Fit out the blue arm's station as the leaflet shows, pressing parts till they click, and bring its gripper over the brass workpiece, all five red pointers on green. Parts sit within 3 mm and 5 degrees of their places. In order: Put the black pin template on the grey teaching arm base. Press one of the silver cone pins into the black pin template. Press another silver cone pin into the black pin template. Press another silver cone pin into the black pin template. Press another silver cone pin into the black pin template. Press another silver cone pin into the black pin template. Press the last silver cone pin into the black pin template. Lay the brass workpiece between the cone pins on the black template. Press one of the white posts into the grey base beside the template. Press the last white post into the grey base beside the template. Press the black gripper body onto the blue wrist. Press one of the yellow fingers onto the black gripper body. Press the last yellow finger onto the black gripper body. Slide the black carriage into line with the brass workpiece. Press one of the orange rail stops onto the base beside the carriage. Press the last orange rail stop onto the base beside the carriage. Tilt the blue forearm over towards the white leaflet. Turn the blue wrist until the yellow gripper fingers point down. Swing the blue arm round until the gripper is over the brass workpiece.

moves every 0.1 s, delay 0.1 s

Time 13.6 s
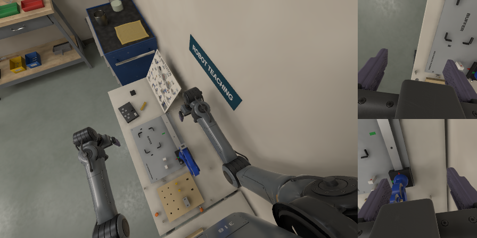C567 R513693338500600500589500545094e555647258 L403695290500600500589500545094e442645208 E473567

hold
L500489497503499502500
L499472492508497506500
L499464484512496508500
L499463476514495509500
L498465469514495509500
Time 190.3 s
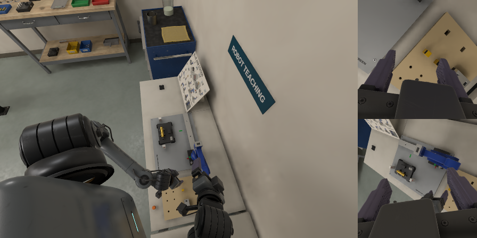C561 R524642271511575565563545437094e495652165 L495725274531594518566493425070e409637307 E561561

R528530468490513509500 L511507456504518496500
R528530468490513509500 L511509456504518496500
R527530468491514508500 L510511457505517496500e522513482
R527529468491514508500 L509513459505517496500e522512481
R528530468490514507500 L509517465505516496500e518510482
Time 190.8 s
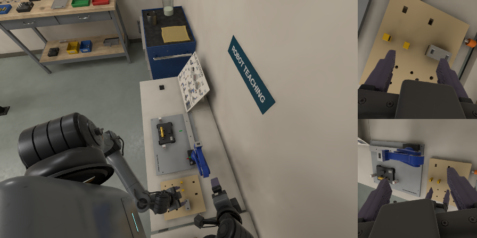C561 R539659253512587548537541417094e484650162 L501730250543589513536496407070e421645299 E561561

R527530469490514507500 L507520474504514496500
R528530468490515506500 L504513485502509497500
R527530469491515505500 L501504495501503499500
R527531470491515505500
R527531470490515505500
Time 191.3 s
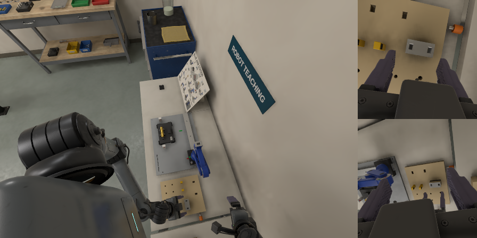C561 R554676235511595529508528404094e486651160 L504736240549586510520500402070e428648293 E561561

R527531470490515504500
R527532470490515503500
R526533472490515502500
R525534473491515502500
R522535476491515501500
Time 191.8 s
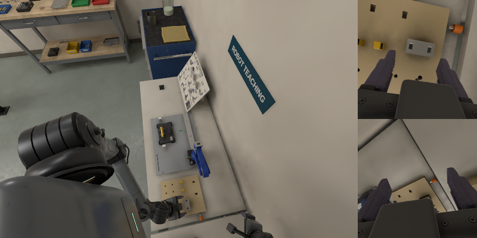C561 R569693219509599508479509403094e496651156 L503736240549587510520500402070e428648293 E561561

R517532481492513501500
R509519489495508500500
R503506497
hold
hold
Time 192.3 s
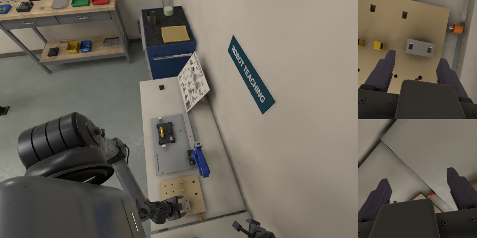C561 R575704212508600497463500407094e504651155 L503736240549587510520500402070e428648293 E561561

L500500500
hold
L503506500
L511516499
R500500500 L516522499500501500500
L515523500
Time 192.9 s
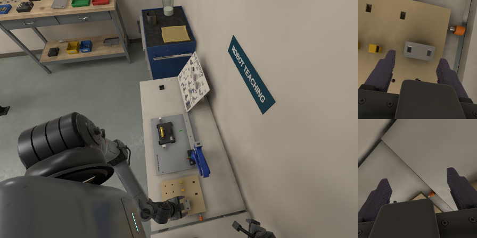C561 R575704212508600497463500407094e503651155 L507741240549587510520500402070e429649291 E561561

L511520502
L508515502
L505509501
hold
hold
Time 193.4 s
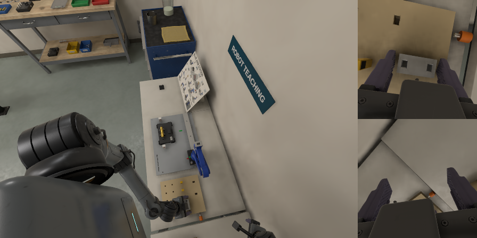C561 R575704212508600497463500407094e503651155 L511749240549587510519500402070e434651286 E561561

hold
L500500500500500500460
L500500500500500500460
L500500500500500500460
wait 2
L500500500500500500460
L500500500500500500490
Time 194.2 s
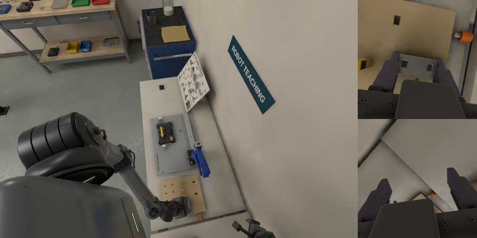C561 R575704212508600497463500407094e503651155 L511749240549587510519500402056e434651286 E561561

L500500500500500500490
L500495500500500500490
L500486500
L500472503e495497517
L502458508e494494525
L504451516e493492529
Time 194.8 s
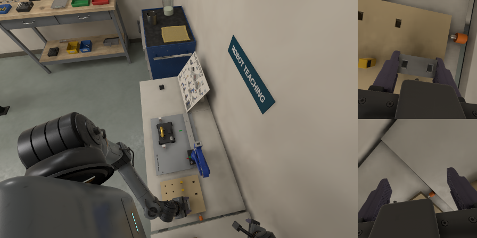C561 R575704212508600497463500407094e503651155 L511743241549587509519500402055e433650290 E561561

L505451522e492490530
L506454528e493488532
L508457534
L509460538
L509462540
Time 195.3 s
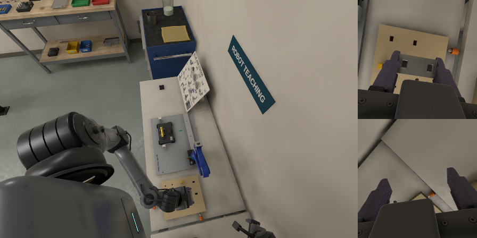C561 R575704212508600497463500407094e503651155 L514717254549587509519500402055e428644307 E561561

L509464541
L510466543
L510469543
L510471543e477485510
L509473544e480492501
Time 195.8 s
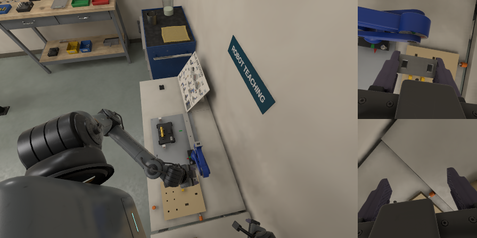C561 R575704213508600497463500407094e503651155 L519698276549587510519500402055e419634320 E561561

L509475545e487499495
L509478547e498503495
L510480550e508501503
L510486550e512497510
L510497547e510494513
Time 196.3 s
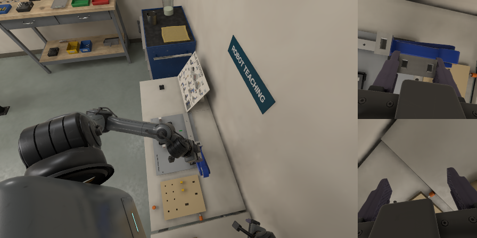C561 R575704212508600497463500407094e503651155 L524684302550586510519500402055e414632321 E561561

L508507537e505494510
L504513519e500498503
L501513505
L500508500
hold
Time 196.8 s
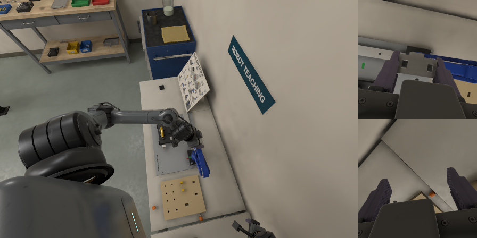C561 R575704212508600497463500407094e503651155 L528687317549587509519500402055e416630324 E561561

L500500500
hold
hold
L500502499
L500504499500501500500
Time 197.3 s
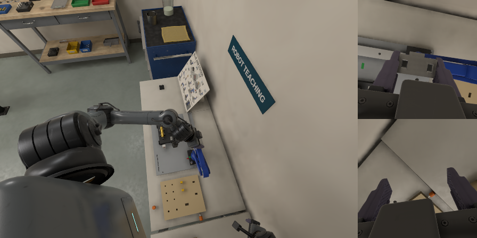C561 R575704212508600497463500407094e503651155 L528688317549587510519500402055e416630324 E561561

L499505499
L500504500
L500504500
L500504500
L500505500
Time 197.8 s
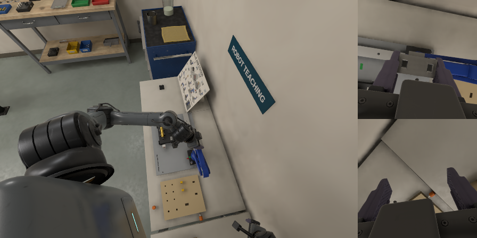C561 R575704212508600497463500407094e503651155 L528690317549587509518500402055e416630324 E561561

L500505500500500500500
L500503500
hold
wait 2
L500502500
L500505500
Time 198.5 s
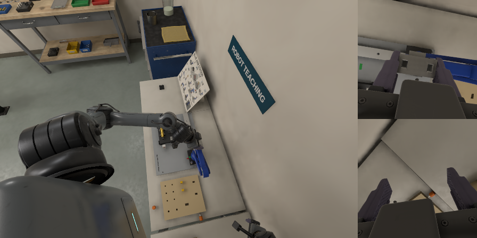C561 R575704212508600497463500407094e503651155 L527692317549586509518500402055e415630323 E561561

L500507499
L500510499
hold
hold
hold
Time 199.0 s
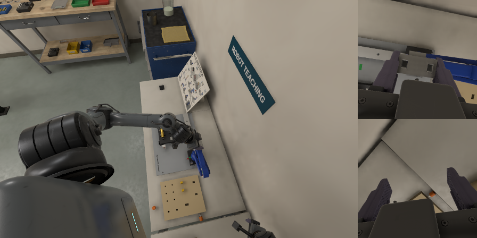C561 R575705213508600497463500407094e503651155 L527693317550586509518500402055e415630323 E561561

L500507499
L500505499
L500502499
L500500499
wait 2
L500500499500500500515
hold
